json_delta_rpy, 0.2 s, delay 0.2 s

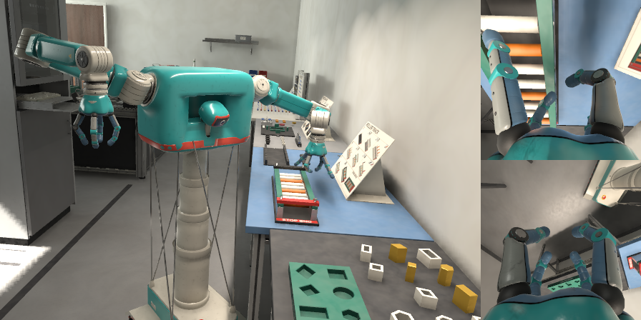R 300 -488 301, 0 0 -100, 45 89 0, 49, tips 0 -31 123, 31 0 123, 0 31 123, -31 0 123. L 349 346 106, 0 0 -100, -9 100 0, 23, tips 0 18 111, 92 0 112, 0 -18 111, -90 0 114. Base. Camera 1328 -810 559, -75 60 -27, 61 79 6

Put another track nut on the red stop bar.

{"left": {"position": {"x": -32.2, "y": 32.4, "z": -5.4}, "rotation": {"roll": -0.1, "pitch": -0.1, "yaw": 4.1}}}
